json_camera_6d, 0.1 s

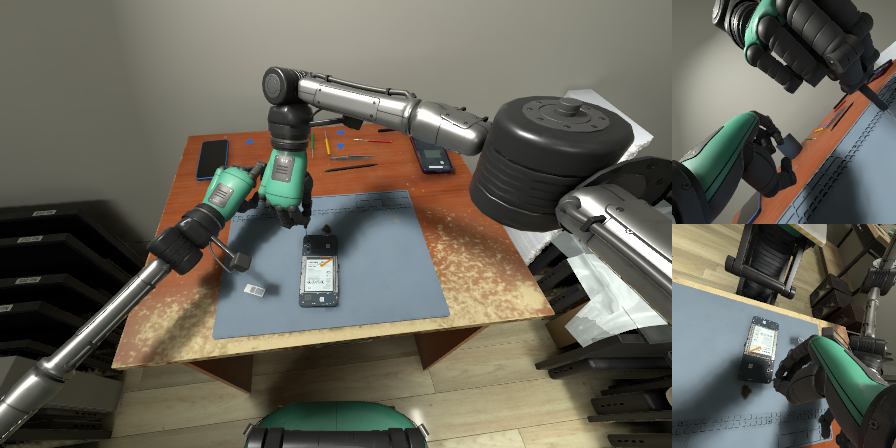R -60 -15 532, 13 48 87, -31 85 -42, 0, tips 16 38 124, 21 50 122, 4 48 119, -9 33 67, -19 34 62. L -159 -82 605, 24 -20 95, -37 89 29, 10, tips 17 -29 107, 18 -65 108, 7 -44 74, -10 -41 65, -21 -40 59. Base. Head 0 44. Camera 1258, 0 -60 -80
{"right": {"position": [-0.060, -0.015, 0.532], "rotation": [0.940, 0.216, -0.265, -0.315, 0.850, -0.423], "gripper": 0.000, "thumb": [0.016, 0.038, 0.124], "index": [0.021, 0.050, 0.122], "middle": [0.004, 0.048, 0.119], "ring": [-0.009, 0.033, 0.067], "little": [-0.019, 0.034, 0.062]}, "left": {"position": [-0.159, -0.082, 0.605], "rotation": [0.897, 0.418, -0.141, -0.368, 0.885, 0.285], "gripper": 0.010, "thumb": [0.017, -0.029, 0.107], "index": [0.018, -0.065, 0.108], "middle": [0.007, -0.044, 0.074], "ring": [-0.010, -0.041, 0.065], "little": [-0.021, -0.040, 0.059]}, "base": [0.000, 0.000, 0.000], "head": [0.003, 0.766]}

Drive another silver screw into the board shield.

{"right": {"position": [-0.060, -0.014, 0.533], "rotation": [0.888, 0.311, -0.338, -0.434, 0.811, -0.393], "gripper": 0.000, "thumb": [0.016, 0.044, 0.122], "index": [0.020, 0.047, 0.121], "middle": [0.005, 0.046, 0.118], "ring": [-0.009, 0.032, 0.068], "little": [-0.019, 0.033, 0.063]}, "left": {"position": [-0.159, -0.082, 0.605], "rotation": [0.898, 0.418, -0.141, -0.368, 0.886, 0.284], "gripper": 0.010, "thumb": [0.017, -0.029, 0.107], "index": [0.018, -0.065, 0.108], "middle": [0.007, -0.044, 0.074], "ring": [-0.010, -0.041, 0.065], "little": [-0.021, -0.040, 0.059]}, "base": [0.000, 0.000, 0.000], "head": [0.004, 0.766]}
